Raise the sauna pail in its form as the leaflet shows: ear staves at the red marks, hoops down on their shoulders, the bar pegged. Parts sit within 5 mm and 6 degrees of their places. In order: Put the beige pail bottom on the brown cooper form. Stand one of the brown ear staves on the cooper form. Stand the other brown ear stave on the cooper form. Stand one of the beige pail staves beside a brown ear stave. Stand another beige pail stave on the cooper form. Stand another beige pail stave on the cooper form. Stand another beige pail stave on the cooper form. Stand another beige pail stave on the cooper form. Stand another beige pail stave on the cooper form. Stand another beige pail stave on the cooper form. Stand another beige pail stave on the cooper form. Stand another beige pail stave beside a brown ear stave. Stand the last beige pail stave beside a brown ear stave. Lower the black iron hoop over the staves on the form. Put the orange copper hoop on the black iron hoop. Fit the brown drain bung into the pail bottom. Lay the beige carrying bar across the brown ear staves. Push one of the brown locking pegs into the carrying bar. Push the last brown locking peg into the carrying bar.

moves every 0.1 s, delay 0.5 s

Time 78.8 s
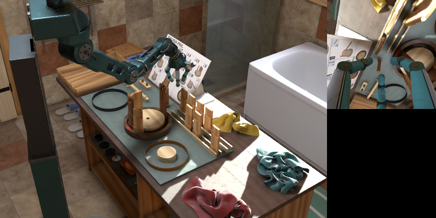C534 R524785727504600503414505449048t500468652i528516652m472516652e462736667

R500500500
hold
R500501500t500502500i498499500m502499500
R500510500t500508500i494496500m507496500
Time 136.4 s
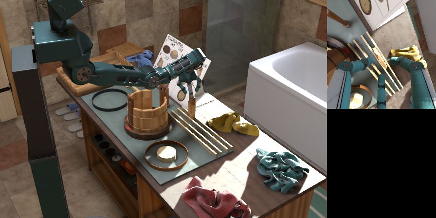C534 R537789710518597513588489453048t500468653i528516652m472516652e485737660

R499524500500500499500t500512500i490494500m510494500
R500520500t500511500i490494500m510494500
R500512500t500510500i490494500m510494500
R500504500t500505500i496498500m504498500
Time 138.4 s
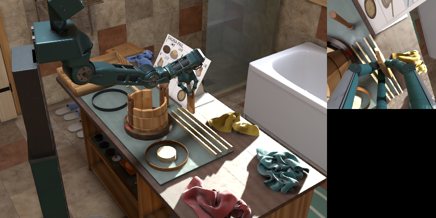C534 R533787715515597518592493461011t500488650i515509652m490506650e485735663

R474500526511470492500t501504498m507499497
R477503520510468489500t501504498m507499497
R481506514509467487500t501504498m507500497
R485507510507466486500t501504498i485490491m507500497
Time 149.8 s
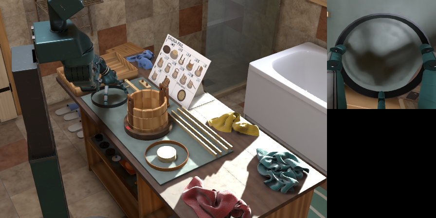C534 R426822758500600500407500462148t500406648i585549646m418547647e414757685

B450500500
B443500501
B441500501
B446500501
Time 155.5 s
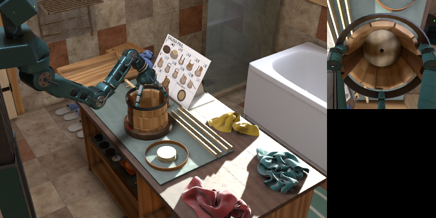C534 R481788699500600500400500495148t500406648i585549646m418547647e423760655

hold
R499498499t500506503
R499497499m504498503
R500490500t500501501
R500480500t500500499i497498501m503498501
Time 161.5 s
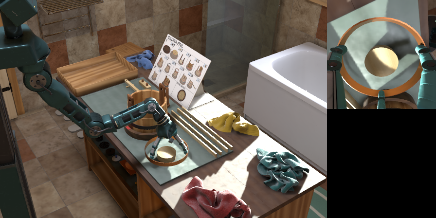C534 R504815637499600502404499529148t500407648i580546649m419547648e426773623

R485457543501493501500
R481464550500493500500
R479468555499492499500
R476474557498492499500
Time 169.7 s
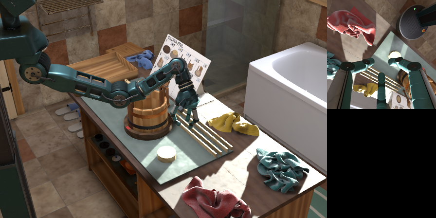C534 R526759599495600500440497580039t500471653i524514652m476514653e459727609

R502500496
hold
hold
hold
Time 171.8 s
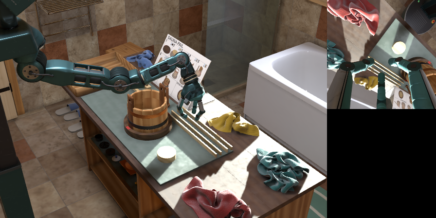C534 R530760628500600500431500573039t500471653i524514652m476514653e455719631

B495500586
B495500587
B494500588
B494500589
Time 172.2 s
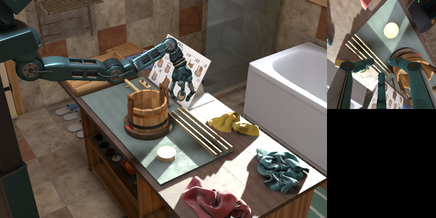C534 R518760665500600500417500556039t500471653i524514652m476514653e444719651

B495500588
B495500586
B495500584
B495500582
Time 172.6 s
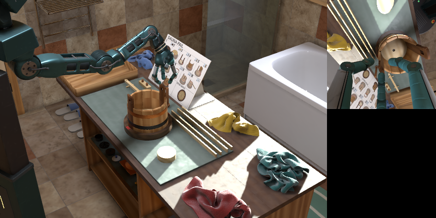C534 R496760702500600500406500533039t500471653i524514652m476514653e427719670

B496500578
B496500574
B496500570
B495500566
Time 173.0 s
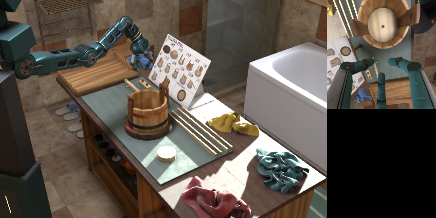C534 R464760731500600500400500508039t500471653i524514652m476514653e406719683

B496500560
R501500499 B497500554
B497500548
B497500543
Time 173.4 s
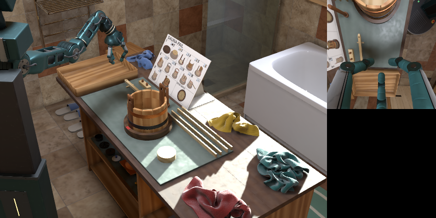C534 R431760751500600500401500486039t500471653i524514652m476514653e386719691

R501500500 B498500536
B498500529
B498500521
R501500500 B499500515
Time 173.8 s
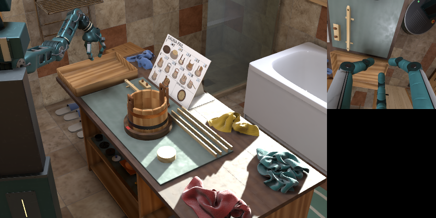C534 R403760760500600500405500469039t500471653i524514652m476514653e370719693

R502500499 B500500508
B502500502
B509500499
R500500501 B519500499
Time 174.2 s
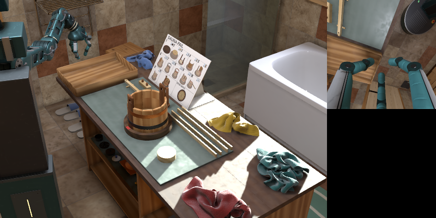C534 R387760763500600500409500460039t500471653i524514652m476514653e361719693

B529500499
B538500498
B547500498
B554500498
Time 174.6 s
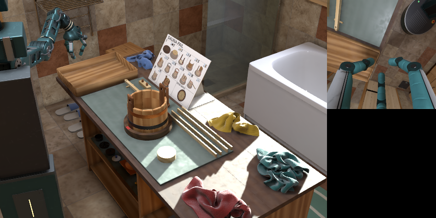C534 R383760764500600500409500458039t500471653i524514652m476514653e359719694

B559500498
B564500499
B568500499
B570500500
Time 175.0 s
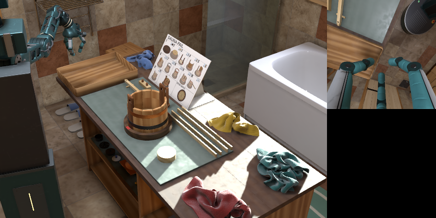C534 R380759777500600500409500458039t500471653i524514652m476514653e355719709

B571500500
B571500500
B569500500
B566500501
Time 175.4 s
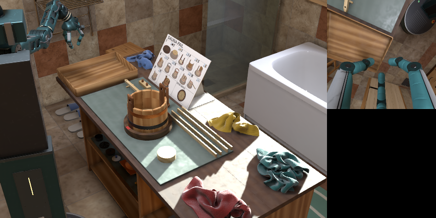C534 R374759801500600500409500458039t500471653i524514652m476514653e349719735

B561500501
B555500500
B549500500
B541500500
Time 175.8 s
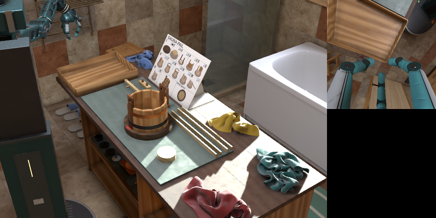C534 R366760831500600500409500458039t500471653i524514652m476514653e341719764

B532500500
B523500500
B513500500
B505500499
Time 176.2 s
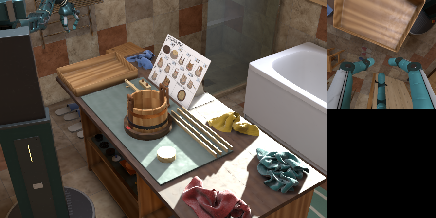C534 R359760855500600499409500458039t500471653i524514652m476514653e335719787

B501500495
B501500488
B502500478
R501501501 B504500469
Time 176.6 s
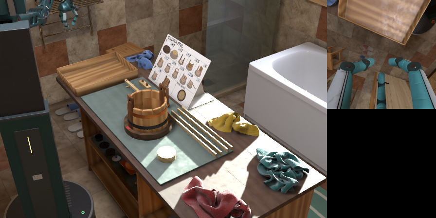C534 R356760868500600499409500458039t500471653i524514652m476514653e332719797

B505500461
B506499453
R501500499 B506499446
B507499439
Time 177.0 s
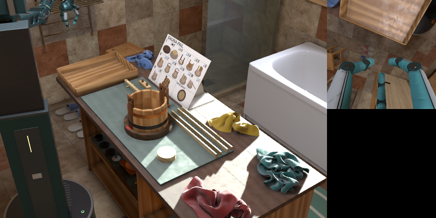C534 R360759867500600500408500460039t500471653i524514652m476514653e335719797

R501500499 B507499434
R501500500 B508499429
B509499425
B510499421
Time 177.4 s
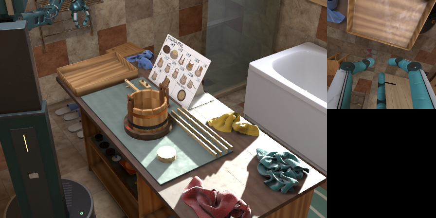C534 R380760864500600500404500471039t500471653i524514652m476514653e348719797

R501500500 B510499418
B510499416
B510499415
B510499414
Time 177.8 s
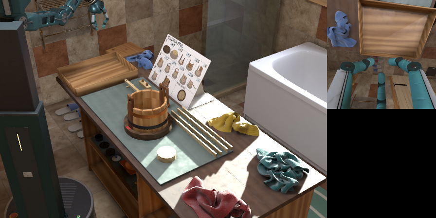C534 R412760853500600500400500491039t500471653i524514652m476514653e368719794

B509499415
B509499417
B509499419
B509499422
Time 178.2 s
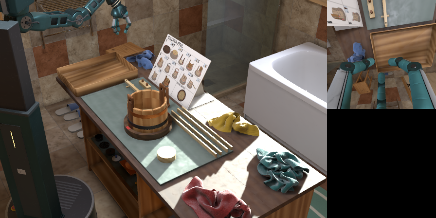C534 R447760832500600500401500515039t500471653i524514652m476514653e390719785

B509499426
B508499431
B507499437
R499500501 B506499443
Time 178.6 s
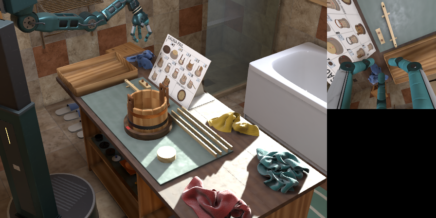C534 R476760802500600500408500539039t500471653i524514652m476514653e410719771

B506499450
B505499457
B504499465
B503499472
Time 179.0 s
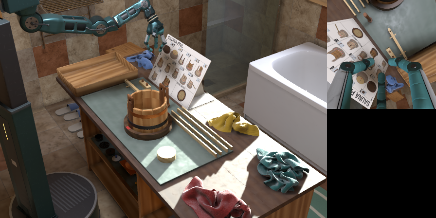C534 R495760771500600500418500558039t500471653i524514652m476514653e423719756

R499499501 B502499480
R499499501 B501499489
R499500502
hold
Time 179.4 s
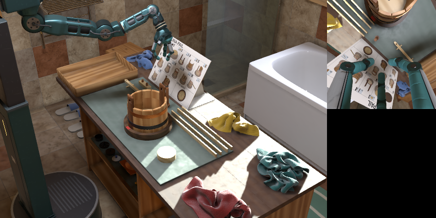C534 R503760749500600500427500569039t500471653i524514652m476514653e429719745

hold
hold
hold
R501510499500494500500 B500500500
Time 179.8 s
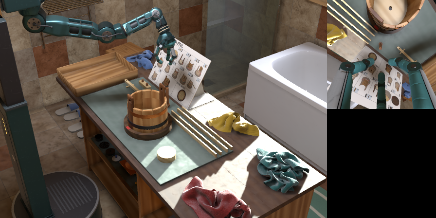C534 R505760741500600500431500572039t500471653i524514652m476514653e431719742

R502522499500487501500
R502537499500478501500
R503547499501471501500
R502555498501468500500
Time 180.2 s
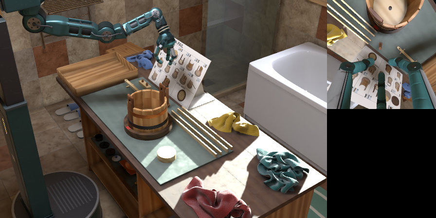C534 R505760742500600500431500572039t500471653i524514652m476514653e431719742

R502553498501469499500
R500544499500476498500
R500531500500484498500
R499519500500492498500
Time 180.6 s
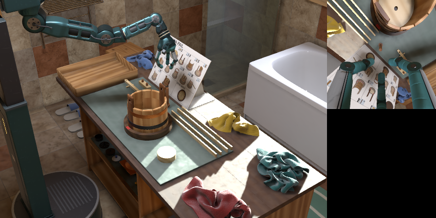C534 R506771742498600500416499554039t500471653i524514652m476514653e428728739

R500509500501497499500
hold
R500500500
hold
